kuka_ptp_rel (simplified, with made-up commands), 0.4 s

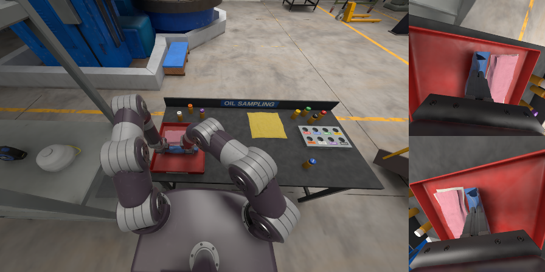R joints -43 46 38 68 -48 18 -2, 451 111 92, 34 1 -94, -94 -1 -34, 2. L joints 14 43 30 104 1 -17 -106, 449 290 90, 34 9 -94, 94 -3 34, 2. Torso joints 814. Base. Camera 15 5 879, 57 3 -82, 5 -100 0

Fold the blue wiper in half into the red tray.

R: PTP_REL {A1 -2.75, A2 -3.95, A3 13.38, A4 -7.07, A5 -12.54, A6 -0.42, A7 15.24}
R: GRIP(0.0)
L: PTP_REL {A1 0.82, A2 1.88, A3 4.16, A4 1.11, A5 -0.64, A6 -9.19, A7 -0.23}
L: GRIP(1.9)
